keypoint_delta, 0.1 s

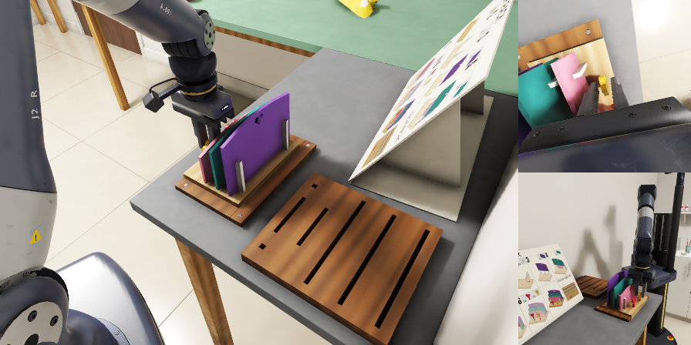R -124 460 558, 0 100 0, -80 0 60, 23. Camera 516, -4 70 72, 100 6 0

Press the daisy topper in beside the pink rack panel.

R500496501501499499501500499
